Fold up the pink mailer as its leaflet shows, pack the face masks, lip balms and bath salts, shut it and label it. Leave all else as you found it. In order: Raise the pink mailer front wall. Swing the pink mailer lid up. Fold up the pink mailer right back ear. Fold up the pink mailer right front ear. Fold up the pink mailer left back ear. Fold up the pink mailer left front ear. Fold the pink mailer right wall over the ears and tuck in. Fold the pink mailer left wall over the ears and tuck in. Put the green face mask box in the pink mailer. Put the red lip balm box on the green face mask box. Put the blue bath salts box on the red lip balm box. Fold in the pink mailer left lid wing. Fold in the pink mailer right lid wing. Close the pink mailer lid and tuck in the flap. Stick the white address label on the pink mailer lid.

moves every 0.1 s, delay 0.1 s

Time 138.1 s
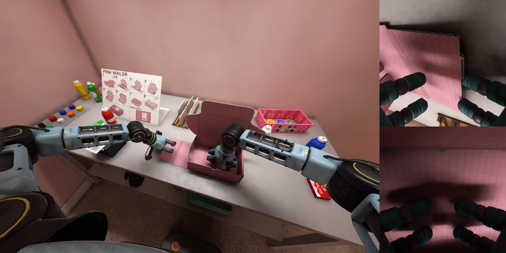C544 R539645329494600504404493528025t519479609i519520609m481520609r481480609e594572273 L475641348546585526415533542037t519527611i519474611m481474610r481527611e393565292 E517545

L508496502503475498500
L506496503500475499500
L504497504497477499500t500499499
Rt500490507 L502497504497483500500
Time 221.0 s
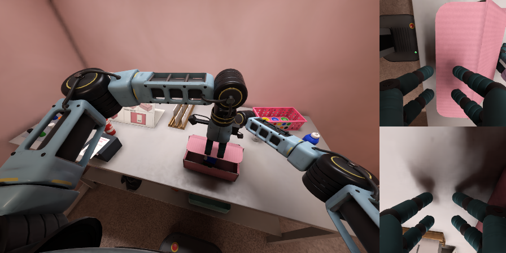C545 R537637366461587531464516408025t519480631i519520631m481520631r481480631e585575278 L523591314500600500529500596024t519521631i519480631m481480631r481520631e446541314 E514545

L507500526496500501500
hold
hold
hold
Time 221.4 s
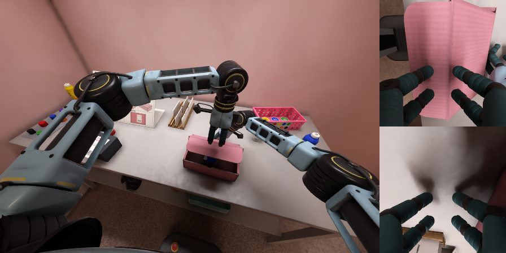C545 R537637365461587531464516408025t519480631i519520631m481520631r481480631e585575278 L526591323498600494529506596024t519521631i519480631m481480631r481520631e451543314 E514545

hold
L499505499500500500500t500506500i500494500m500494500r500506500
L499510498499500500500t500513500i500487500m500487500r500513500
L498514498498501500500
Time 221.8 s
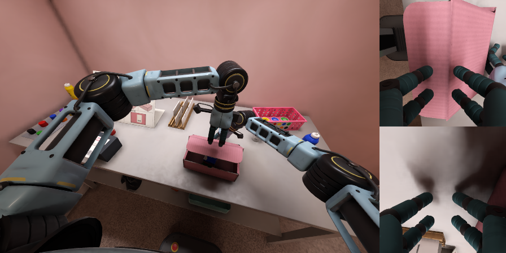C545 R537637366461587531464516408025t519480631i519520631m481520631r481480631e585575278 L526592323498600495529506596029t519523631i519478631m481478631r481522631e451543314 E514545

L498516497t500507500
L498518496502501499500
L498520494505500498500
L497522493510500497500
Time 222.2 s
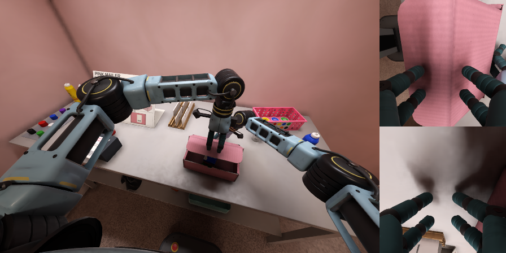C545 R537637365461587531464516408025t519480631i519520631m481520631r481480631e585575278 L525597322498600494530506595049t519533631i519468631m481468631r481532631e451545314 E514545

L497524493513500496500
L498525497516500496500
L500526501517500495500
L501524505514500496500
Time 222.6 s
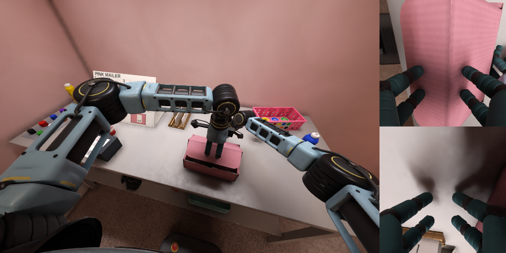C544 R537637366461587531464516408025t519480631i519520631m481520631r481480631e585575278 L525604321502600508529492595050t519533631i519467631m481467631r481533631e448547315 E514545

L502522508
L503520510503500499500
L503518512499500500500
L503513509i500503500m500503500
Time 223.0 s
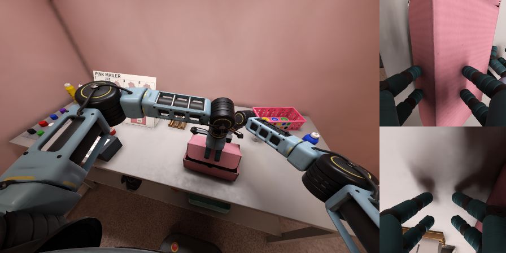C544 R537637366461587531464516408024t519480631i519520631m481520631r481480631e585575278 L526611324505599517529483594052t519533631i519464631m481464631r481533631e447549315 E514545

L501509506m500504500
Rm500501500 L500509501503500499500i500505501m500505500
L499512497507500498500
L498515493512500496500i500506500m500506500e496499500
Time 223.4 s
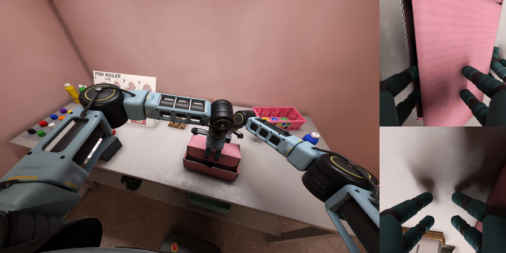C544 R537637366461587531464516408024t519480631i519520631m481519631r481480631e585575278 L526614325505599516529483594053t519533631i519464631m481464631r481533631e448550316 E514545

L497515490515500495500t500501500i500507500
L497512491512500496500i500507499m500507499
Li500507499
Rm500501500 Lt500499499i500504499m500504499
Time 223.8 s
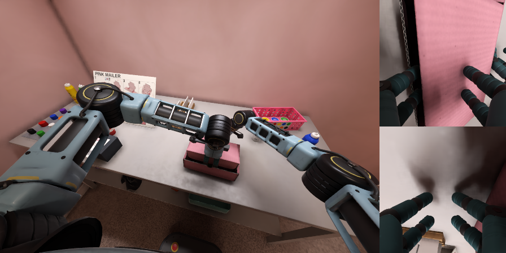C544 R537637366461587530464516408024t519480631i519520631m481520631r481480631e585575278 L526618323509595529528469591052t519535631i519466631m481466631r481535631e446550316 E514545

Rm500501500 Lt500494499i500506499m500506499r500491499
Lt500492499i500507499m500507499r500488498
hold
hold
